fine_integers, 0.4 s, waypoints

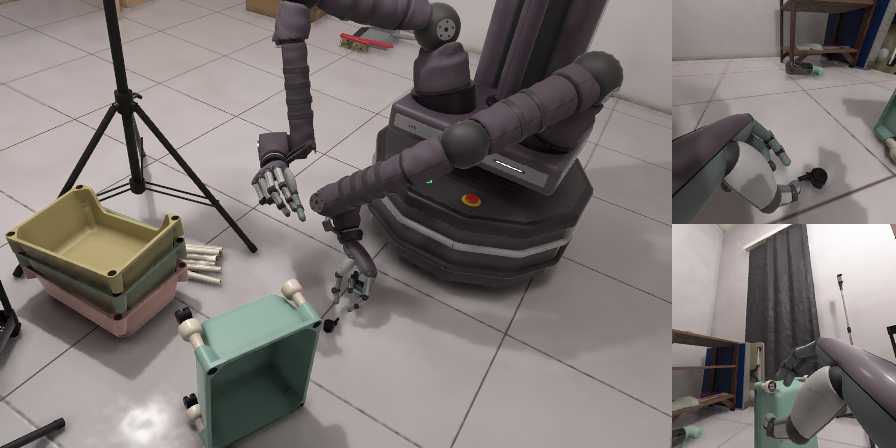R 616 -187 323, 41 83 -39, 70 -1 71, 46, tips 15 11 140, 24 73 140, 6 73 140, -9 32 70, -22 32 62. L 536 -80 50, 58 4 -82, 7 -100 0, 10, tips 15 -23 140, 15 -61 141, 6 -35 80, -9 -32 70, -22 -31 62. Camera 1334 326 1024, -67 -38 -63, -57 82 11
61560,-18732,32262,-13605,-21178,-16598,4636,1494,1120,13953,2423,7256,14034,637,7255,14038,-891,3207,6957,-2234,3157,6214,53563,-8026,4995,-29743,-1015,-9435,988,1466,-2316,13975,1510,-6108,14075,647,-3499,7968,-884,-3234,7022,-2218,-3128,6221

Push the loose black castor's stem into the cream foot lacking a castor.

61560,-18744,32258,-13604,-21176,-16600,4621,1489,1111,13956,2419,7262,14073,641,7238,14016,-894,3206,6968,-2246,3204,6191,55859,-7759,1612,-29795,-752,-9435,0,1473,-2864,13858,1516,-5522,13962,649,-3495,7864,-884,-3234,6922,-2218,-3228,6221
